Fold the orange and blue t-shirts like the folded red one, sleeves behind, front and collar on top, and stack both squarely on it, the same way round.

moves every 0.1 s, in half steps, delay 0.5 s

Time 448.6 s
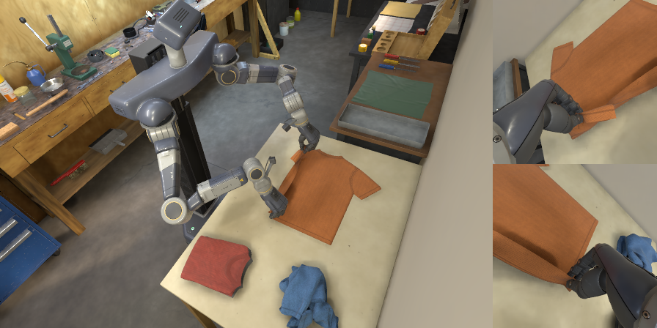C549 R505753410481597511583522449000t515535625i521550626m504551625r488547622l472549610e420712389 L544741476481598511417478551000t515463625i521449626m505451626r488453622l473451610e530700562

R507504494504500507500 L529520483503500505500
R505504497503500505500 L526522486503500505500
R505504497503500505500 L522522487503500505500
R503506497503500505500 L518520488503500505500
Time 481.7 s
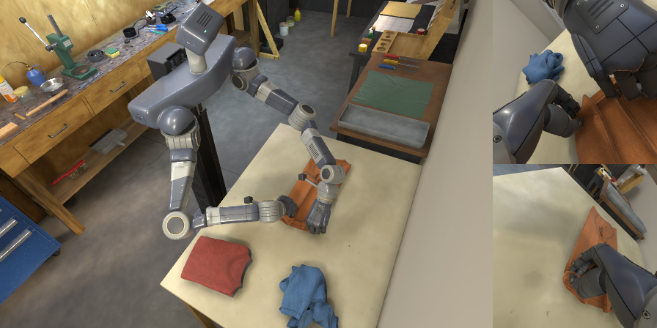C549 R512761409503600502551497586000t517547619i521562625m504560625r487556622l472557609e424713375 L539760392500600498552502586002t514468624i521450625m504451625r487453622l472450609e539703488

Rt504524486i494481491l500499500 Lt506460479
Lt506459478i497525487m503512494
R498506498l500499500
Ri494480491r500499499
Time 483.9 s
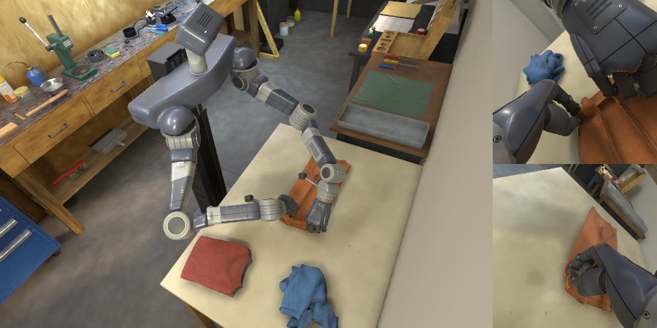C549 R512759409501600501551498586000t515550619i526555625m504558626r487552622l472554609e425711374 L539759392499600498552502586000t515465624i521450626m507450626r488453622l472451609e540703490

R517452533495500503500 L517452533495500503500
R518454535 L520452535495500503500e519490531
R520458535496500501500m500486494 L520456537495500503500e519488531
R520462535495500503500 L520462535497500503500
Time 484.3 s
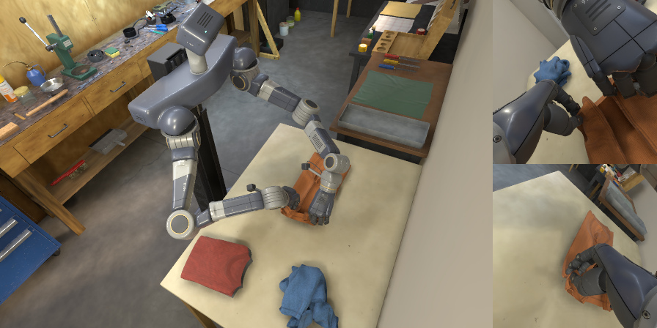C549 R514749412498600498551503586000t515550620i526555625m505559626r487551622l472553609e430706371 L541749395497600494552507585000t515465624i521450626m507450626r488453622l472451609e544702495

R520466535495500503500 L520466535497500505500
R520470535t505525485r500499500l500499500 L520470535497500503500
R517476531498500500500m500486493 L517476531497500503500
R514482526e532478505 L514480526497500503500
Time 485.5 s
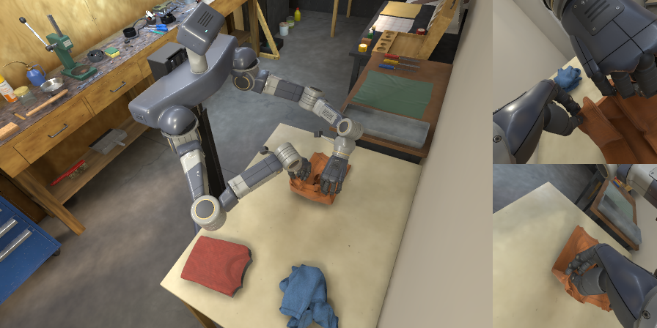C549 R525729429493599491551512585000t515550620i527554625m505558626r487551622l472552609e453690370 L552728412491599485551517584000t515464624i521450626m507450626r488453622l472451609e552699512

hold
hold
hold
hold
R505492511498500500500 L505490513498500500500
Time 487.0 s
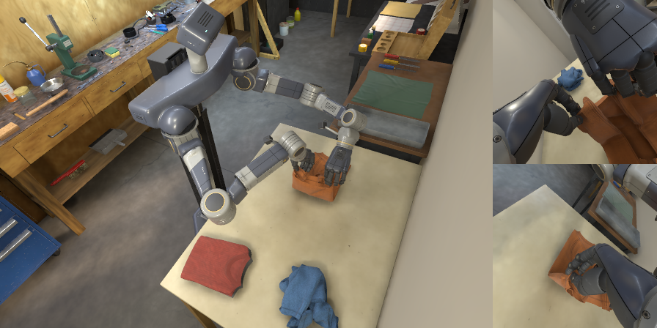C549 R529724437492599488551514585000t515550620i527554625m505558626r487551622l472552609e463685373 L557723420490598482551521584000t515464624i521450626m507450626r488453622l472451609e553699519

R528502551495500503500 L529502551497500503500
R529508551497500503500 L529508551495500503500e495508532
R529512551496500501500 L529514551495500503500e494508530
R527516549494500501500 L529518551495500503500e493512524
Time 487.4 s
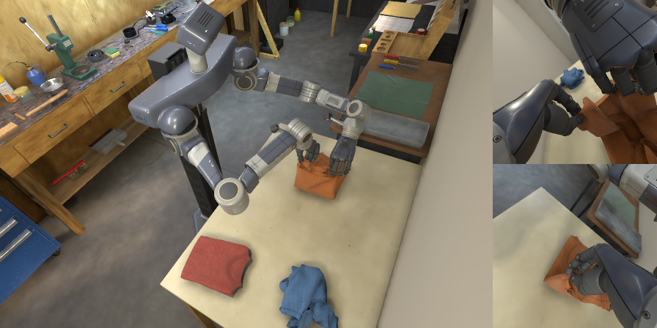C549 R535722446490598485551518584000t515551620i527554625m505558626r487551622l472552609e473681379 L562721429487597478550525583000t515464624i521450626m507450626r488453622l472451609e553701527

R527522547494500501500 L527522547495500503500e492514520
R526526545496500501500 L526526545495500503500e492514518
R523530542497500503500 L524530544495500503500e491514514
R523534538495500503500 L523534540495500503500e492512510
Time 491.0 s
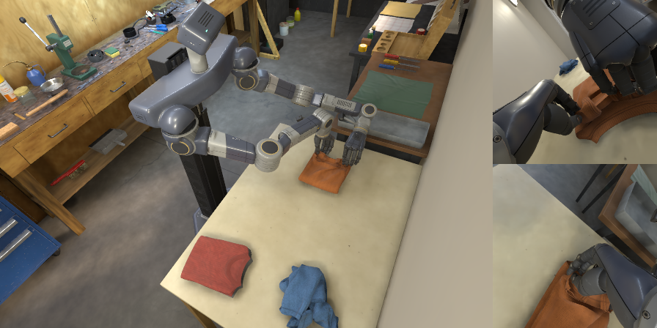C549 R559754484483594471549534581000t512550619i523556625m504561626r487557623l471558610e500689424 L586754467478590463547543577000t513462623i518446626m504446626r487446622l470445610e546714540

R501498504512500491500 L501498504513500493500
R499498504512500491500 L501498504513500493500
R499500504515500493500 L501498506514500491500
R501500506515500493500 L501498506514500491500
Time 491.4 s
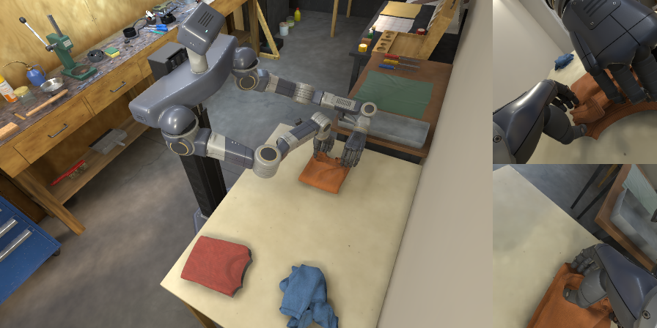C549 R559755484487597479550525583044t515517624i521576625m504576625r488574622l472576609e499691419 L587755468482594471549534580043t515483624i522424625m504425625r487427622l471424609e547712541

R501498506512500491500 L501498506514500491500
R500500508511502494500 L501498506512500491500
R502498508509502494500 L502498508509500494500
R504498509505500497500 L502498510507500496500
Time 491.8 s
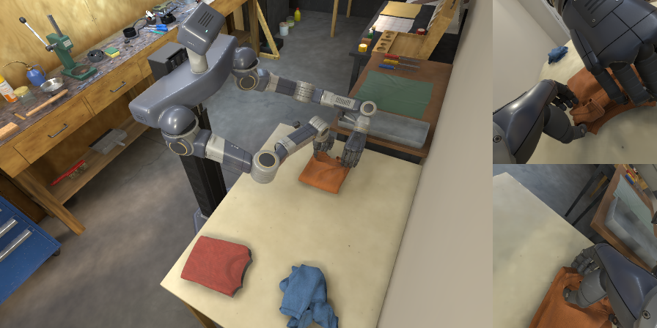C549 R560755486493599488551514585043t515518624i521576625m504575625r488576622l472578609e497694415 L588755469488597480550523583043t515482624i521424625m504424625r487424622l472422610e548711542

R502500510 L502498510505500497500
R503500512502500498500 L505498511505500497500
R505498513 L505498511
R505498511502500500500 L505498511503500497500
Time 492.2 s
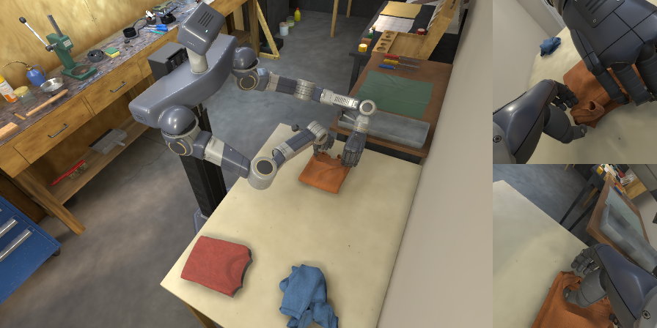C549 R560755488498600498552503585043t515518624i521576625m504575625r488576622l472578609e494698412 L589755471495599491552511585043t515482624i521424625m504424625r487424622l472422610e548709543

R505498511502500500500 L505496511503500497500
R505498511502500498500 L504496509503500497500
R505496511 L504498509503500497500
R502498510502500500500 L504498509
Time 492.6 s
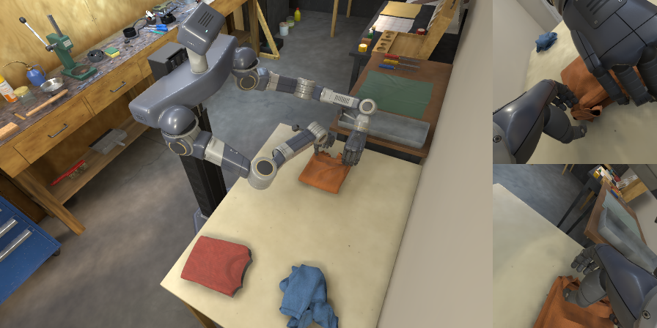C549 R562755490500600501552499585043t515518624i521576625m504575625r488576622l472578609e494699413 L590755474497600496552505585043t515482624i521424625m504424625r487424622l472422610e549708544

R502498508 L504496509502500500500
hold
R498498500
hold
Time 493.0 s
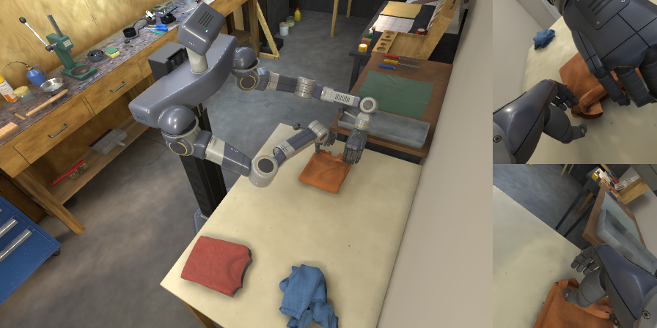C549 R564755493501600502552498585043t515518624i521576625m504575625r488576622l472578609e495699416 L592755476499600498552502586043t515482624i521424625m504424625r487424622l472422610e549707544

hold
hold
hold
hold
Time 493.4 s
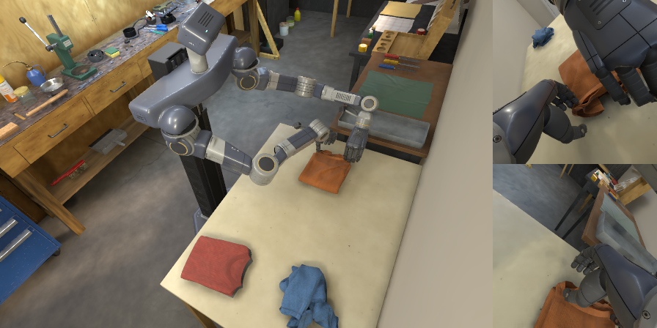C549 R565755495501600503552497585043t515518624i521576625m504575625r488576622l472578609e496699417 L593755478499600500552501586043t515482624i521424625m504424625r487424622l472422610e550706545

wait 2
R492484493t500498500i500501500m500502500r500502500l500502500 L492486493t500502500i500499500m500498500r500498500l500498500e504490499
R489472488 L489474488e506486499
R488468482500498498500 L488468482e505488497
R485470479i500501500e494484473 L485470479i500499500
R481478471 L482478473
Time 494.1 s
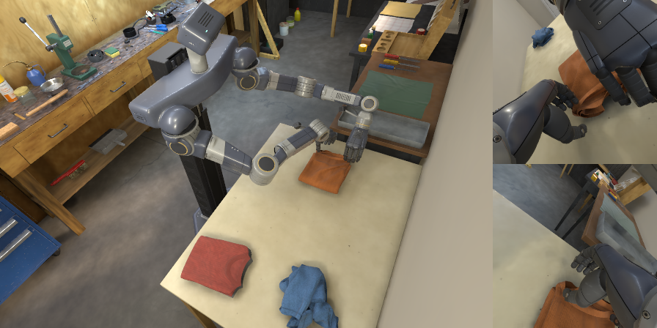C549 R565755495501600503552497585043t515518624i521576625m504575625r488576622l472578609e496699417 L593755478499600500552501586043t515482624i521424625m504424625r487424622l472422610e550706545

R479490468 L481488467
R473496463 L475494462498500500500
R470496457 L472496457
R469496451 L471496453
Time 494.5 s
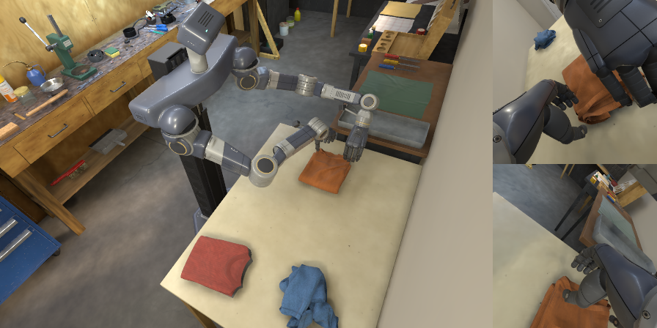C549 R563750492502600502551497586046t515516624i521577625m504577625r488578622l472580609e495697414 L591750475499600500552501586046t515483624i521423625m504422625r487422622l472421610e550704545

R469496450e469502453 L469496450
R466496448e467500454 L468496448e505498474
R466496448e464504457 L466498448e504496472
R466498448e463506461 L469498450e504498472
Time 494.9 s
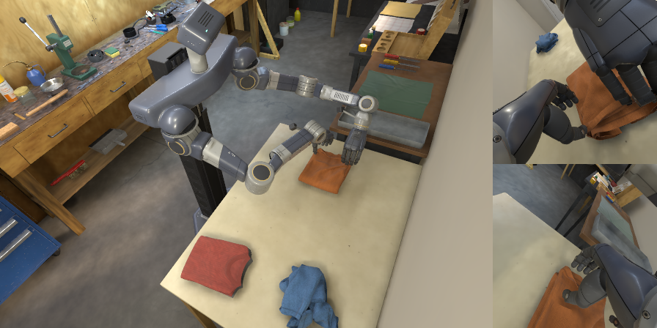C549 R558747485502600502551497586046t515516624i521577625m504577625r488578622l472580609e492696406 L587748467499600499552501586046t515484624i521423625m504422625r487422622l472421610e551704543

R467500452e464508465 L469498453
R470502457e465508469 L472500457
R475506460 L475506462
R478512464 L478512466
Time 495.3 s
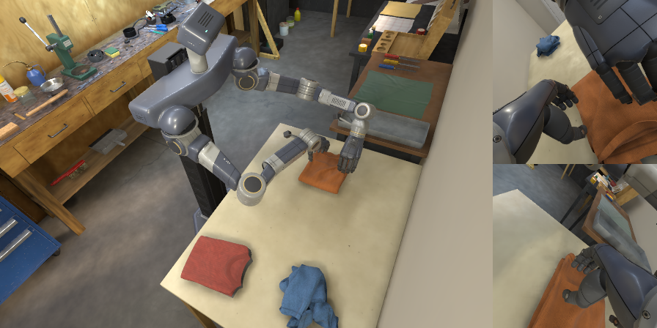C549 R552747473502600502551497586046t515516624i521577625m504577625r488578622l472580609e485697395 L581747456499600499552501586046t515484624i521423625m504422625r487422622l472421610e551705538

R479516470 L481516469
R482518473 L482518475
R485516479 L486516481
R490510490 L492508490
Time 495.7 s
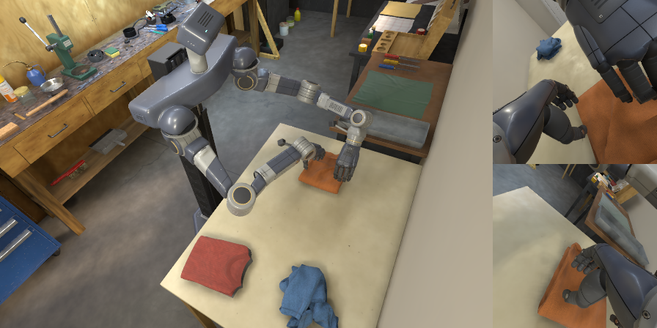C549 R545747463502600503551497586046t515516624i521577625m504577625r488578622l472580609e476699387 L575747446499600499552501585046t515484624i521423625m504422625r487422622l472421610e552705533

R495502497 L495502497
hold
hold
hold
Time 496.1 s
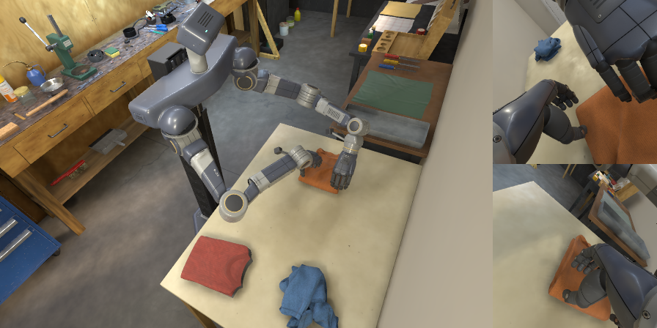C549 R541751456502600502551497586046t515516624i521577625m504577625r488578622l472580609e470702383 L571751439499600499552501585046t515484624i521423625m504422625r487422622l472421610e551706528

hold
R501512504 L498510502
R505526505e506506507 L501524506
R506532507500502500500 L501528506
R506528507 L501526506
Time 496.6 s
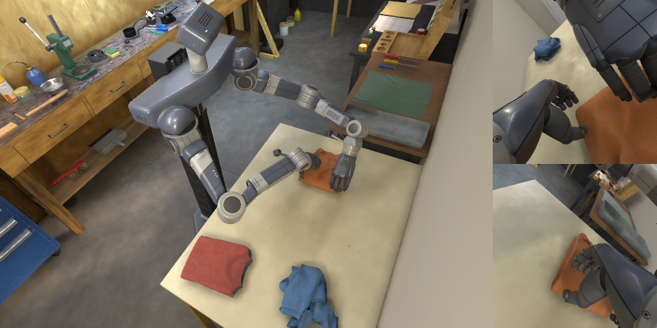C549 R541752455502600502551497586046t515516624i521577625m504577625r488578622l472580609e468703382 L571752438499600499552502586046t515484624i521423625m504422625r487422622l472421610e551707527

R501516504 L499514504
L498504502
R498500500 L498500500
hold
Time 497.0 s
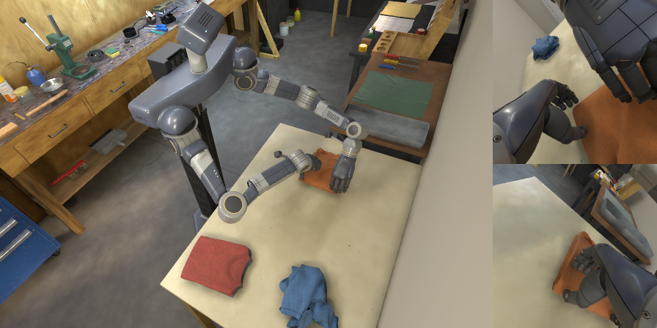C549 R542756456502600502552497586046t515516624i521577625m504577625r488578622l472580609e469703383 L571756439499600499552502585046t515484624i521423625m504422625r487422622l472421610e550708527

hold
Rt500501500
hold
L498500502
R500500502 Lt499501500
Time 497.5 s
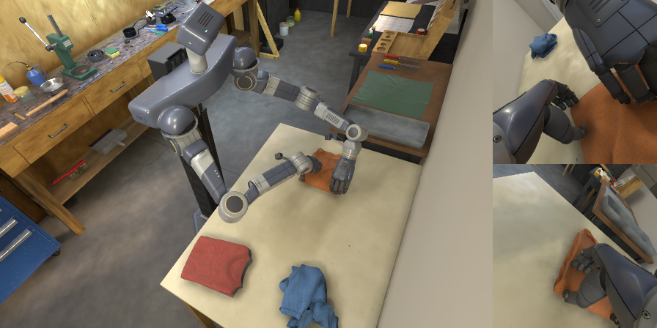C549 R542759456502600502552497585046t515516624i521577625m504577625r488578622l472580609e469705384 L571758440499600499552502586046t515483624i521423625m504422625r487422622l472421610e549710527

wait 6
R498502500 L500502500
R498506500 L498504500
R498508500 L498506500t500502500
R498508500
R498510500t500499500
R498510500i501500500 L498506502t500502501
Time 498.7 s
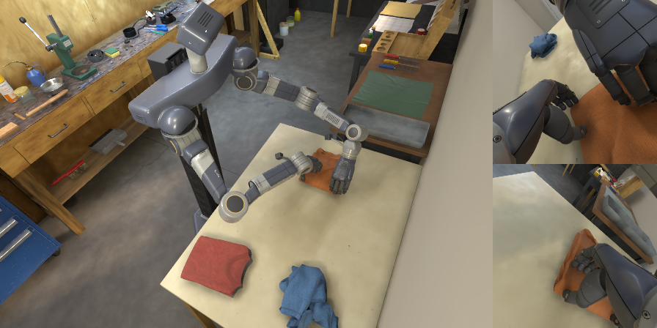C549 R543759457502600502552497585046t515517624i521577625m504577625r488578622l472580609e469705385 L571759440499600499552501586046t515483624i521423625m504422625r487422622l472421610e549710527

R498508500498500502500
Rm500501501 L500506502
Rt500500501
Ri500501501
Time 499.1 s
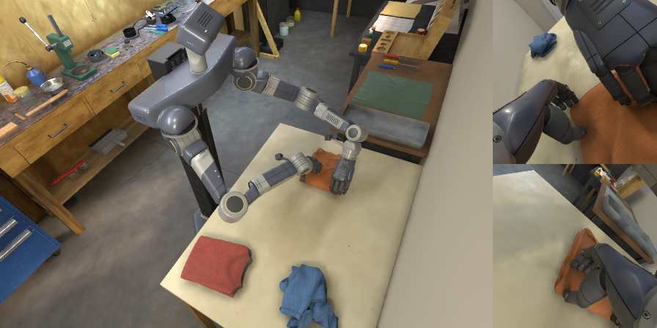C549 R543760457502600503552497585046t515517624i521577625m504577625r488578622l472580609e469706385 L571759440499600499552502586046t515484624i521423625m504422625r487422622l472421610e549710527

Rm500502501 L500508502
hold
hold
Ri500501500r499501500 Li500500501
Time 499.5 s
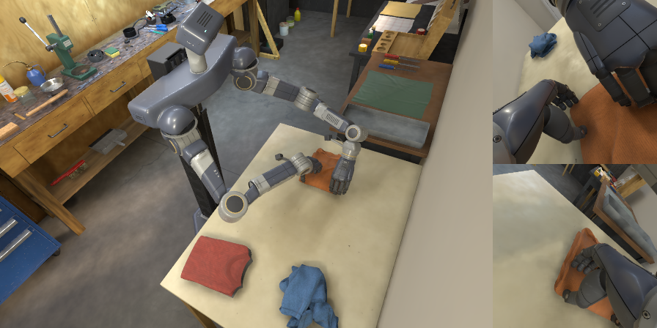C549 R543760457502600503552497585046t515516624i521577625m504576625r488578622l472580609e469706385 L571759440500600499552501586046t515484625i521423625m504422625r487422622l472421610e549710527

Rt500500499
hold
Rm499502501
Rt500503500i500497500m500499501r500498500l500497500 Lt500498500i500505500m500502501r500502500l500501500
R498506500t500505500i500494500m500495500r500495500l500494500 Lt500495499i500507499m500504500r500505500l500504500
Rm500495500 Li500508499m500505500
Rt500504500i500494500m500494500r500495500l500494500 L498506502t500495500i500507500m500505500r500505500l500504500
Rt500504500i500493500m500495500r500495500l500495500 Li500505500m500505500r500505500l500504500
Rm500495500r500495500l500495500 Lt500496500i500506500m500505500r500505500l500504500
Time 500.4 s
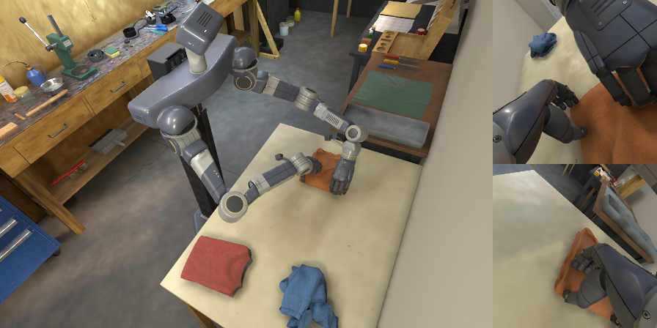C549 R543760457502600503552497585046t515516624i521577626m504577625r487578621l472580609e469706385 L571759439500600499552501586046t515484625i521423626m504423625r487422622l472421610e549710526

Rt501505500i500493499m500494500r500495500l500495500 Lt500495500i500507500m500505500r500505500l500505500
R496508499i500492499m500495500r500495500l500495500 Lt500494500i500507500m500505500r500505500l500505500
Rt501505500m500495500r500495500l500495500 Lt500494500i500508499m500505500r500505500l500505500
Rt500505500i500494500m500495500r500495500l500495500 Lt500498500i500509499m500505500r500505500l501506500
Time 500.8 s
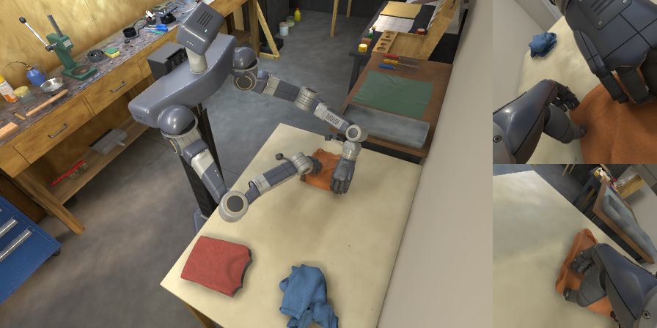C549 R543760457502600503552497585037t515520624i521572626m504572625r487572621l472573609e469706385 L571759440500600499552501586037t515481624i521431626m504428625r487428622l472425610e549710527

Rt500506500i500494500m500495500r500495500l501495500 L498508500i500508499m500506499r500505500l501506500
Rt501506500i500494500m500495500r500495500l501495500 Li500507499m500506499r500505500l500506500
Rt501507500i500493500m500495500r500494500l500495500 Li500508499m500505500r500505500l500506500
Rt501508500i500493500m500494500r500495500l500495500 L498506502m500504500r500505500l500506500
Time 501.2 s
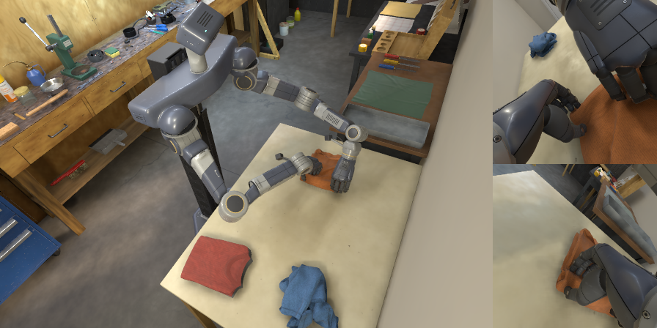C549 R543760457502600503552497585028t515522625i521565626m504566625r487566622l472566609e469706385 L571759440500600499552501586030t515480625i521436626m504434626r487434622l472431610e549710527

Rt501508499i500492499r500494500l500495500 Li499507499m500505500r500505500l500506500
Rt501504499i500496499m500494500r500494500l500495500 Li499508499m500505500r500505500l500506500
Rm500493499r501494499l500495500 Lm500505500r500505500l500506500
Rm500493499r501493499l500495500 Lm500506499r500505500l500506499
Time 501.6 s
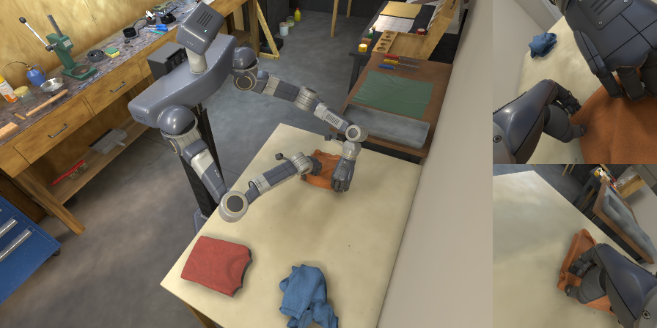C549 R543760457502600503552497585020t514526625i521560626m504562626r487561622l473560609e469706385 L571759440500600499552501586025t515481625i521443626m504440625r487441622l472438610e549710527

Rt502518496i499490497m500496498l500498500 L500508502i500503499m500506499r500505500
R495508497t504533488i499483493m501493495 Lm500506499r500504500
Rt506545479i498476489m501489494 Lt501489499i500503499m500501499
Rt506542479i498476489r501493497l500499500 L500506502t502472494i499512495m501505497
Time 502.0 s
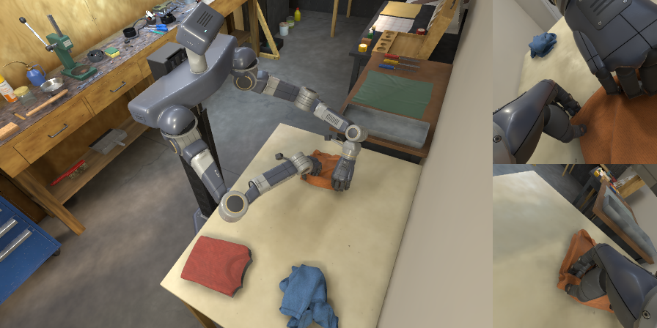C549 R543760457502600503552497585015t514527625i521556626m504558626r487555622l472554609e469706385 L571759440500600499552501586020t515481625i521448626m504445626r487447622l472446610e549710527

Lt504458486i497520491m501509495
Rt506541479i497475488m501489495l500498500 Lt505454480i496523488m501512494
Ri497474488m501488495
Rt506542479 Lm501511494
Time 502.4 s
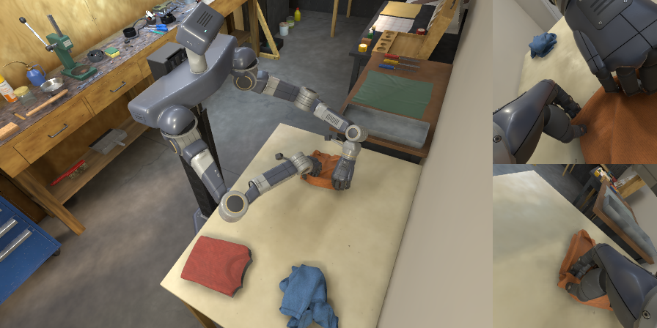C549 R543760457502600502552497585008t515532625i521554626m504554625r487552622l472551609e469706385 L571759440499600499552501586017t515482625i521450625m504450626r487452622l472451609e549710527

R496508499 Lt505458480m499512494
R496506499t505543478i497474487m499488494 L500508502
Ri497473487 Lt505458480m501512494
R496508499
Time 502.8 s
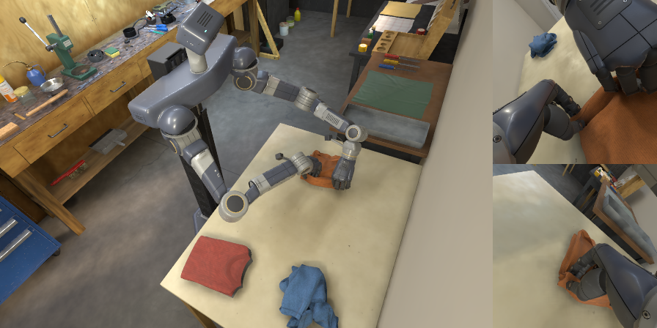C549 R543759457502600502552497585006t515533624i521554626m505554625r487551622l472550609e469706385 L571759440499600499552501586005t515472624i522452625m505452624r487453622l472451609e549710527

Rt506543478m502487494
Lt505457480
L498506502
hold
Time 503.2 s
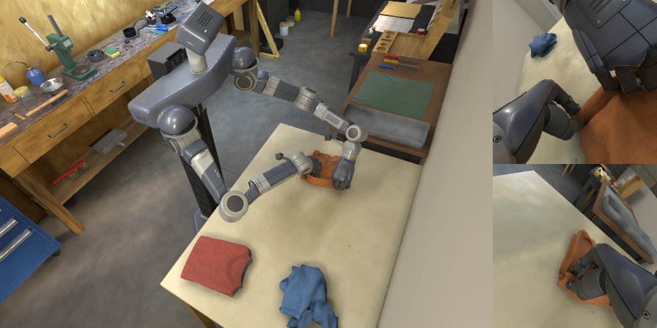C549 R543759457502600502552497585005t515533625i521553627m504553625r487550622l472549609e469706385 L571759440499600499552502586005t515472624i522452625m506452625r487453622l472451609e549710527

Ri497472486 L500508502
hold
Rt506543477
hold
hold
hold
hold
hold
hold
R496506499
L498506502
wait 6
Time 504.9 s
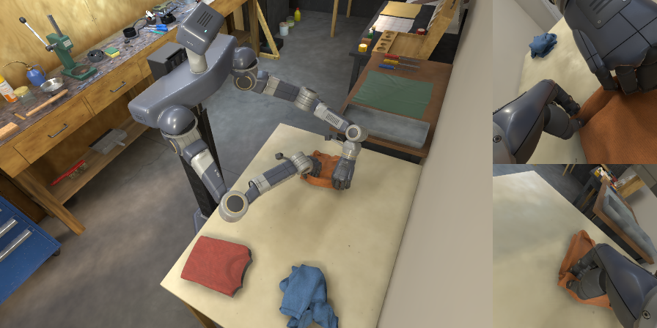C549 R543759457502600502552497585004t515534625i521553626m502553626r487550622l472549609e469706385 L571759440499600498552502586004t515470624i522451625m505451626r487453622l472451609e549710527

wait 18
R496502499 L500502500
R496490499e498486502 L500490500e499484496
R498474498e498470502 L498474502e499468496
R498460500e500460502 L498460502e500458498
R497450503e502456500 L498448500e502454498
R497448503e502456500 L498446500e503454495
R496456501e500460500 L498454500e501458496
R498460498e500462500 L498460500e501460496
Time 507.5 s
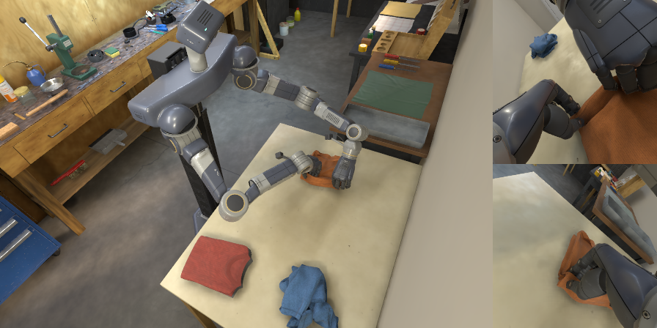C549 R543757457501600502552498585004t515534625i521553626m502553626r488549622l472549609e469704385 L571757440499600499552502586004t515470624i522450626m505451626r487453622l472451609e549709527

R498460498e500462500 L498462500e501460496
R498460500e500462502 L498460500e501460494
R498458500e500462502 L498458500e501458494
R496458501e500462502 L496458501e501458494
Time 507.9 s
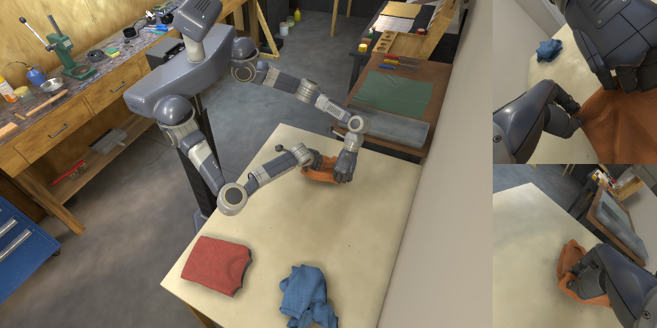C549 R543747457501600502552498585004t515534625i521553626m502553626r488549622l472549609e470695385 L571747440499600499552502586003t516468624i522449626m505451626r487453622l472451609e549699527

R496460501e500460500 L498458500e501458496
R498462500e500462502 L498462500e501460494
R498464500e500462502 L498464500e499460494
R496472501e498466502 L498472500e499462494
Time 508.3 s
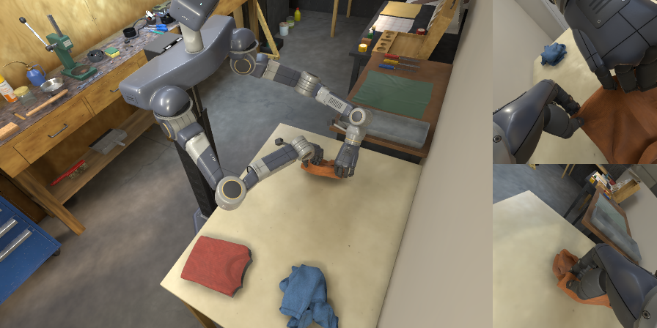C549 R543738457501600502552498585004t515534625i521553626m502553626r488549622l472549609e469686385 L572738440499600499552502586003t516468624i522449626m505451626r487453622l472451609e549691527

R496486501e498482502 L498484500e499478494
Re500496502
hold
L498498500
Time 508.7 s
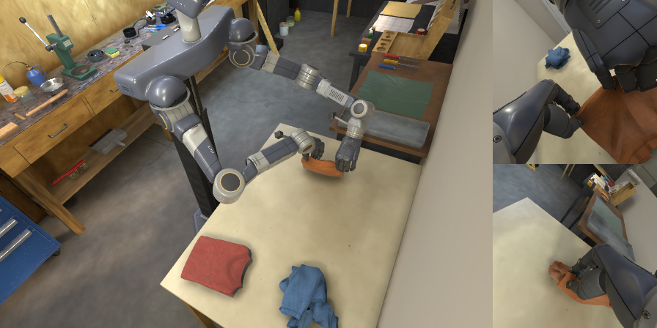C549 R543729457501600502552498585004t515534625i521553626m502553626r488549622l472549609e469677385 L571729440499600499552502586003t516468624i522449626m505451626r487453622l472451609e549682527

hold
hold
hold
hold
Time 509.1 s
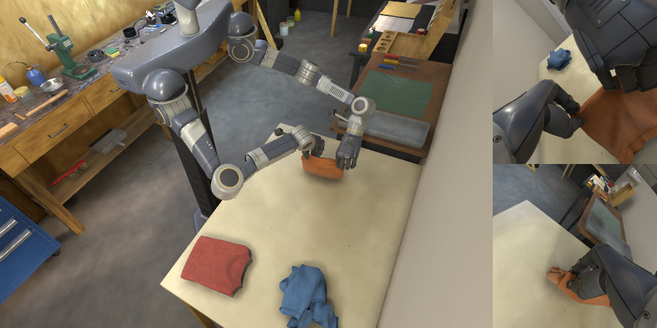C549 R542727457501600502552498585004t515534625i521553626m502553626r488549622l472549609e469672385 L571727440499600499552502586003t516468624i522449626m505451626r487453622l472451609e549677527

R498498500
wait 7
R494488491500496500500 L497488495500496500500
R490478482498492500500 L493478487500492500500
R486472474496490501500 L492472483498490500500
R486470472496488501500 L492470481498490500500
R487470468495488503500 L492470481498488500500
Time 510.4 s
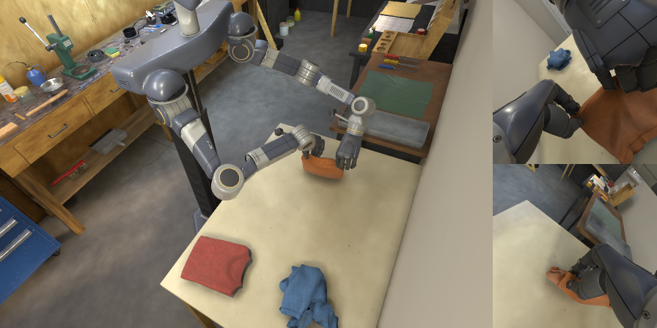C549 R543727457501600502552498585004t515534625i521553626m502553626r488549622l472549609e469672385 L571726440499600499552502586003t516468624i522449626m505451626r487453622l472451609e549677527

R487470468495486503500 L491470479498488500500
R486470466495486503500 L493470479498486500500
R484470463495486503500e495476487 L491470477496484501500
R483470459494484501500e495476487 L489470478496484501500
